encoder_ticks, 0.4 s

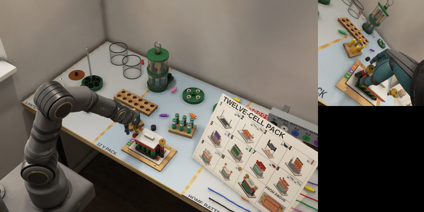R joints 50 14 40 130 -4 3 -10, 465 -49 930, 0 1 -100, 100 0 0, 34, tips 12 7 104, 12 71 105, 5 36 62. Torso joints 566. Base. Camera -319 -709 2029, 60 40 -69, 56 -83 0
2621,2209,2504,3527,1999,2081,1936,34,12,7,104,12,71,105,5,36,62,566,0,0,2048

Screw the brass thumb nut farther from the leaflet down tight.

2773,2205,2623,3551,2005,2087,1892,35,12,7,104,12,71,105,5,37,61,566,0,0,2048
